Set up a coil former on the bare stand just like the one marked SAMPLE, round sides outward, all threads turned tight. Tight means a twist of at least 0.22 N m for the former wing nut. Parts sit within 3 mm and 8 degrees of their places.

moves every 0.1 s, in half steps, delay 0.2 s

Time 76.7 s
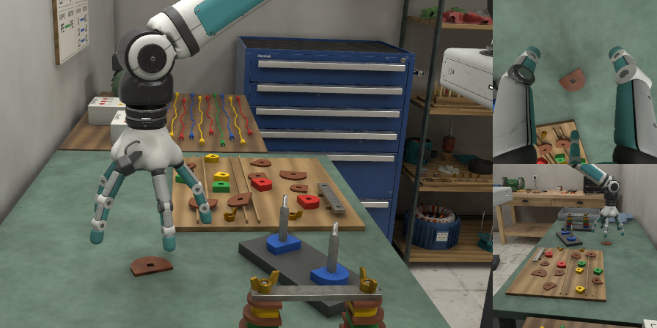C518 R465590464500600501452499588158t500410647i586472647m552572646r447572647l414472646e550481498

R503498503500478500500t500511500i491503500m494491500r506492500l510503500
R505498503500464500500t500508500i491503500m494492500r506492500l510503500
R504498501500456500500t500506500i491503500m494492500r506492500l510503500
R504496501500452500500t500505500i490504500m494491500r506492500l510503500
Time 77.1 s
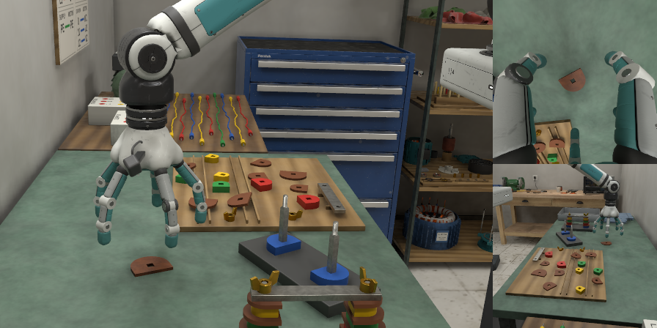C518 R465591464500600500442500581143t500422647i577475647m547564647r452565647l424475647e550481499

R504496501500454500500t500504500i490504500m493491500r506492500l510504500
R502496501500460500500t500505500i490503500m493491500r506492500l511504500
R502498501500470500500t500506500i490503500m493491500r506491500l511504500
R502498501500482500500t500507500i490503500m493491500r506491500l511503500
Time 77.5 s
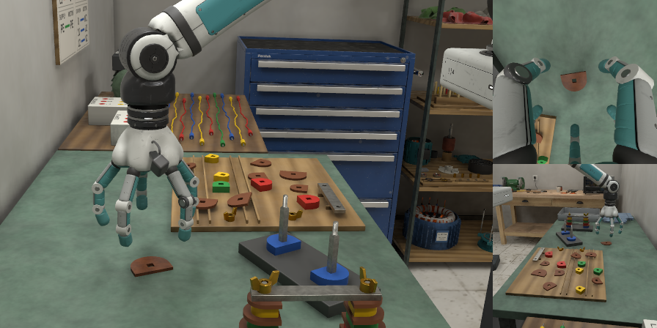C518 R466590464500600500417500556121t500429647i565479647m539554647r460556647l436479647e550480498

R502498501500492500500t500508500i490504500m493491500r506491500l511503500
Rt500508500i489504500m493491500r507491500l511503500
Rt500509500i489504500m493490500r507491500l511504500
Rt500508500i489503500m493490500r507491500l511504500
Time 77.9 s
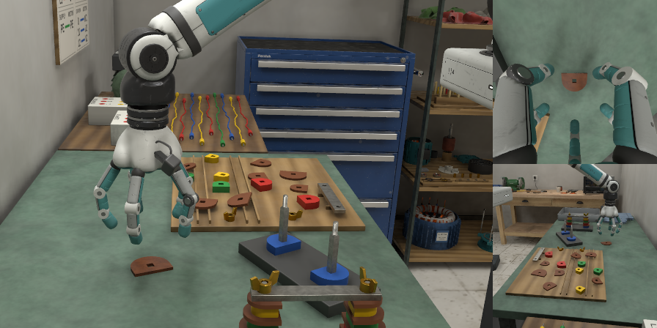C518 R466591464500600500411500546098t500438647i553483647m531543647r467545647l449483647e550481498

Rt500509500i489503500m497496500r507491500l505502500
Rt500510500i494502500m497496500r503495500l505502500
Rt500511500i496501500m499498500r503496500
Rt500501499i498501499r501498499l501500499
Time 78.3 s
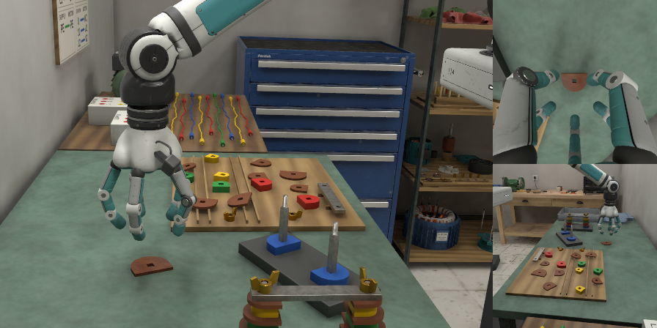C518 R466591464500600500411500546074t500449647i540487647m524534647r475535647l460487647e550481498

Rt500507498i488504496m493490497r508489496l512504497
Rt500503500i499500500m500499500r500499500l501500500
Rt500504501r499502501
Rt500502500i501500500m500501500r500501500l500500501
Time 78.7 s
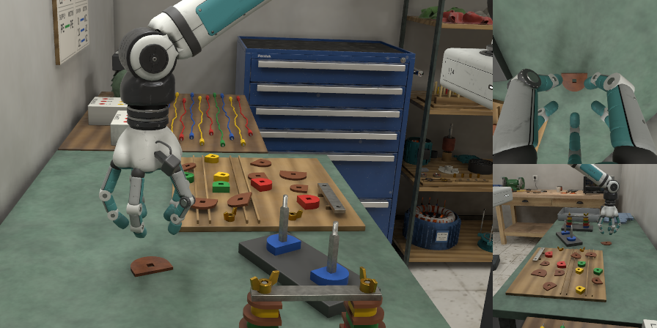C518 R466591464500600500411500546059t500457646i533489645m520528646r480528645l466489645e550481498

Rt500502500i503499500m501502500r499502500l498499500
Rl498499500
hold
hold
hold
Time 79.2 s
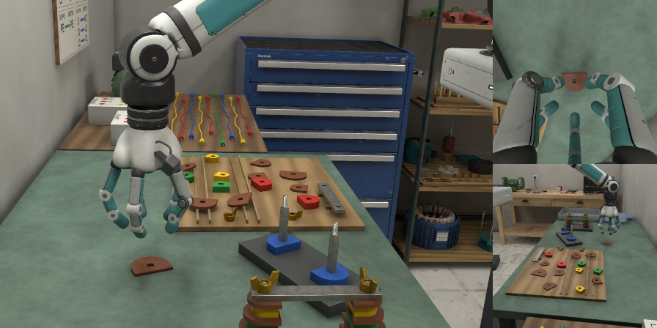C518 R466591464500600500411500546061t500461647i537488646m522531646r478531646l464488646e550481498

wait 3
R503516503
R503536503
R503546503
R502542501
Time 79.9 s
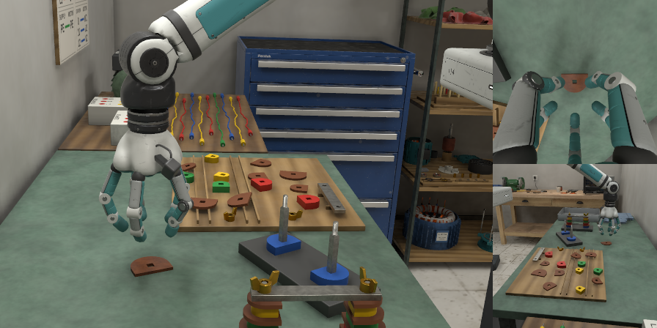C518 R466593464500600501411500546062t500461647i538488646m523531646r477531646l462488646e550482498

R502538501
R502534501
R502528501
R502522501
